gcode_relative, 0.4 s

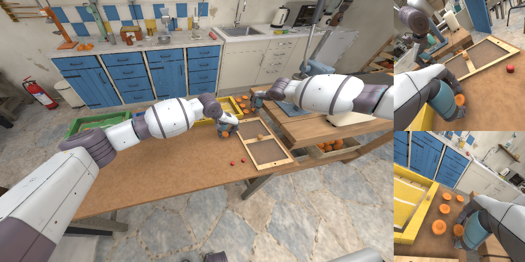R 787 -531 27, 1 0 -100, 96 -27 1, 37, tips 21 29 154, 30 87 155, 6 87 155. L 624 -273 26, 0 0 -100, -16 99 0, 41, tips 22 -27 153, 30 -90 154, 6 -88 154. Base. Head -12 50. Camera 206 -16 601, 63 -13 -77, -21 -98 0

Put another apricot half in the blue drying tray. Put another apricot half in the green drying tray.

T1 G91 G1 X0.0 Y0.0 Z0.0 A0.0 B0.0 C0.0 S18.1
T1 M100 (thumb) 0.1 1.7 -0.4
T1 M100 (index) 0.0 -1.5 0.1
T1 M100 (middle) 0.0 -4.7 0.0
T2 G91 G1 X0.0 Y0.0 Z0.0 A0.0 B0.0 C0.0 S29.4
T2 M100 (thumb) 0.1 -3.8 0.1
T2 M100 (index) -0.1 5.0 0.0
T2 M100 (middle) 0.0 6.3 0.0
